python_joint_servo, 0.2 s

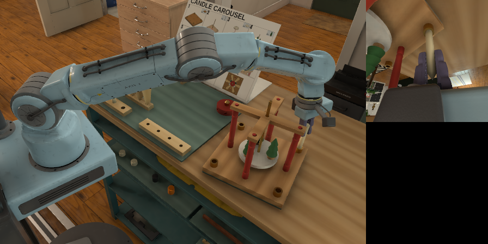R joints 41 65 29 51 -62 81 -118, 649 -384 107, -3 -17 -98, 99 -15 0, 12. Torso joints 586. Base. Camera -30 -710 710, 45 61 -65, 81 -59 1
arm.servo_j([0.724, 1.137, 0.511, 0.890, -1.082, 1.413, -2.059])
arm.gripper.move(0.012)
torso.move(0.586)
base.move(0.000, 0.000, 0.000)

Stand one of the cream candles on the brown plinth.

arm.servo_j([0.724, 1.147, 0.509, 0.896, -1.081, 1.395, -2.046])
arm.gripper.move(0.000)
